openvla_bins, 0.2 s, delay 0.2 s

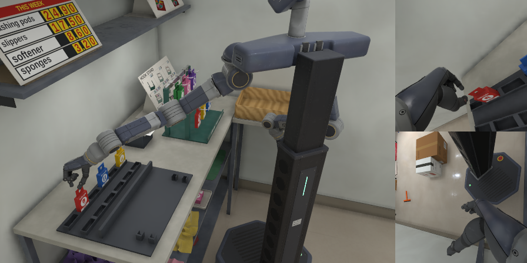R 526 108 1722, 86 25 44, -21 97 -14, 96, tips 15 -12 123, 21 106 124, 4 106 125, -13 107 122, -28 104 102. L -451 198 1216, -20 93 30, 97 24 -11, 6, tips 15 -32 124, 16 -62 125, 7 -44 74, -10 -40 66, -21 -39 59. Base. Camera 944, 1 -86 -51

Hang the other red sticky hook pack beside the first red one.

128 128 128 128 128 128 255 128 128 128 128 128 128 128 128 128 128 128 128 128 128 128 128 128 128 128 128 128 16 128 128 128 128 128 128 128 128 128 128 128 128 128 128 128 128 128 128
